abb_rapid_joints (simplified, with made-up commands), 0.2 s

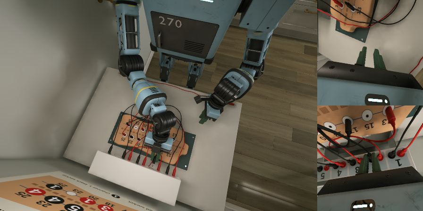R joints 51 -7 -51 66 -4 -72 52, 594 37 112, 68 0 -73, -1 100 0, 11. L joints 8 21 -17 132 21 -99 125, 352 196 106, 39 -16 -91, -92 -11 -37, 22. Torso joints 519. Base. Camera 580 85 836, -30 -14 -94, -31 95 -5
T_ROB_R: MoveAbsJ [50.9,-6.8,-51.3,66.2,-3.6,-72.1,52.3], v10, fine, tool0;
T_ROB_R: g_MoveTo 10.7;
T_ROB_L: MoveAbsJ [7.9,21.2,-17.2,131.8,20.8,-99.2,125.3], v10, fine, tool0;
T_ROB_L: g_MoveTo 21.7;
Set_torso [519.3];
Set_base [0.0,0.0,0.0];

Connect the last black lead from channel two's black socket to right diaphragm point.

T_ROB_R: MoveAbsJ [50.8,-6.6,-51.2,66.4,-3.4,-72.2,52.1], v10, fine, tool0;
T_ROB_R: g_MoveTo 0.0;
T_ROB_L: MoveAbsJ [8.0,21.1,-17.2,131.6,20.8,-99.2,125.3], v10, fine, tool0;
Set_base [0.1,0.1,0.0];
